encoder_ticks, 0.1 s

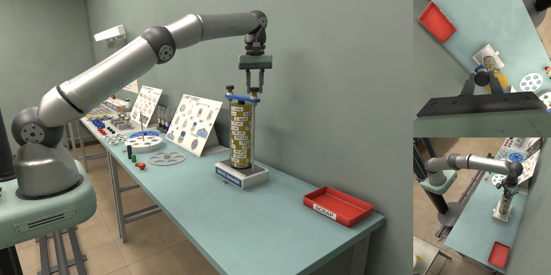R joints 16 54 33 35 -27 96 127, 714 -73 373, 0 0 -100, -82 57 0, 31. Torso joints 579. Base. Camera 44 -810 500, 51 81 -29, 84 -54 -3
2231,2661,2429,2447,1743,3135,3492,31,579,0,0,2048

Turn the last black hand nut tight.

2216,2653,2374,2448,1789,3129,3786,1,579,0,0,2048
